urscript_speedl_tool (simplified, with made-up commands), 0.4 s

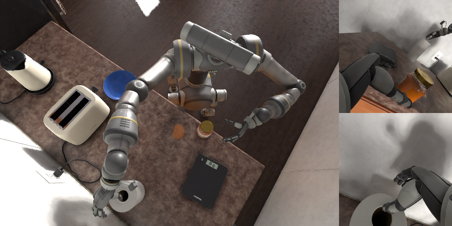R -204 745 -91, 11 92 -37, -69 -20 -70, 58, tips 13 4 105, 18 75 105, 3 75 105, -11 75 102, -23 76 91. L 285 928 237, -96 23 15, 15 -3 99, 81, tips 13 11 103, 18 -89 104, 3 -90 105, -11 -90 102, -23 -85 87. Camera 1011, 0 94 33, 100 0 0

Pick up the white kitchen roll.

right: speedl(in_tool([-0.017, -0.015, 0.043, 0.01, 0.00, -0.02]), a=5)
right: rq_move(75)
right: set_thumb([0.000, 0.000, 0.000])
right: set_index([0.000, -0.006, 0.000])
right: set_middle([0.000, -0.006, 0.000])
right: set_ring([0.000, 0.000, 0.000])
right: set_little([0.000, -0.006, 0.000])
left: speedl(in_tool([0.000, 0.000, 0.000, 0.00, 0.00, 0.00]), a=5)
left: rq_move(0)
left: set_thumb([0.000, 0.000, 0.000])
left: set_index([0.000, 0.000, 0.000])
left: set_middle([0.000, 0.000, 0.000])
left: set_ring([0.000, 0.000, 0.000])
left: set_little([0.000, 0.000, 0.000])
